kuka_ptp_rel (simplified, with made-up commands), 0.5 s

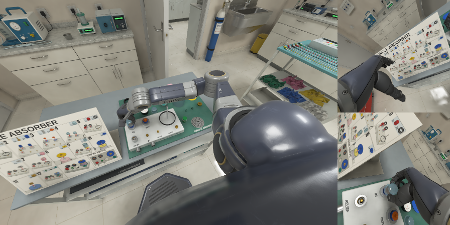R joints 33 76 -96 103 51 -58 42, 476 -13 114, 0 0 -100, 80 59 0, 29, tips 14 24 124, 24 67 126, 6 69 125, -10 42 56, -22 41 51. L joints -91 -67 146 124 83 -114 16, 319 371 309, 0 0 -100, -100 0 0, 96, tips 15 12 123, 21 -106 124, 4 -106 125, -13 -107 122, -28 -104 102. Torso joints 558. Base. Head -30 54. Camera 96 -36 629, 51 -30 -81, -50 -86 0

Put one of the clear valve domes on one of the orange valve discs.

R: PTP_REL {A1 -0.47, A2 -2.61, A3 -1.97, A4 -1.41, A5 -3.92, A6 1.20, A7 1.04}
R: GRIP(14.0)
